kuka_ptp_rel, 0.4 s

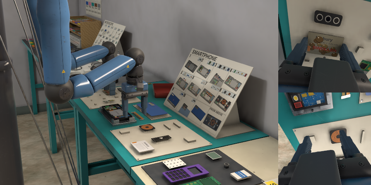R joints -11 -8 118 0 -110 -79, 371 -157 67, 0 0 -100, 100 0 0, 70. L joints 16 2 97 0 -99 -16, 435 319 12, 0 0 -100, 0 -100 0, 78. Torso joints 702. Base. Camera -170 -1396 585, 39 87 -31, 91 -41 0

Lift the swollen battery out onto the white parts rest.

L: PTP_REL {A1 -0.01, A2 0.03, A3 -0.02, A4 -0.02, A5 -0.05, A6 0.01}
L: GRIP(86.5)
